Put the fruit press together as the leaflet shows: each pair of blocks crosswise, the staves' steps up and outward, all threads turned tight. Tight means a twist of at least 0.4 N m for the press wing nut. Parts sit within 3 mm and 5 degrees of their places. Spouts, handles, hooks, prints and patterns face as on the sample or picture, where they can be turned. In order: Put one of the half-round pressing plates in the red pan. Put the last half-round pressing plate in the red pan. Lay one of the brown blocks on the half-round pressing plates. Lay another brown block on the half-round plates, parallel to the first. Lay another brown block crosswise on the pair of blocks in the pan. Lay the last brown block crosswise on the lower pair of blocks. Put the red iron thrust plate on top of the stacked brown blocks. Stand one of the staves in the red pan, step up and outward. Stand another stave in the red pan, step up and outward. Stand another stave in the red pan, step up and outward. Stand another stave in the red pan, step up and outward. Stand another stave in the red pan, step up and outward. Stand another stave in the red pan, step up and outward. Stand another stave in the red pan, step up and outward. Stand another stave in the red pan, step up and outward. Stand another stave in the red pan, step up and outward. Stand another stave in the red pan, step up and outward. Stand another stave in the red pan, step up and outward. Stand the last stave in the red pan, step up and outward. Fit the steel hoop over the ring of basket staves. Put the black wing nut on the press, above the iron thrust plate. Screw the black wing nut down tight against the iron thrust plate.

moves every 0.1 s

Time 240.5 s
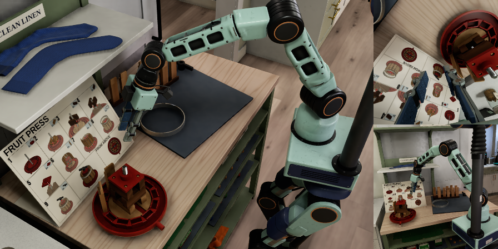C543 R449725489463593494541510410039e557632489

R522500550506497496500
R523501551506497495500
R524502551506496495500
R523503550507496495488
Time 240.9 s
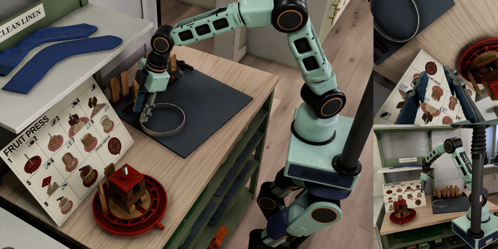C543 R460726512470595500547515413039e562629496

R523503549507497495500e503497507
R524503549506497494500
R523503551506496494500
R522504552507496493500
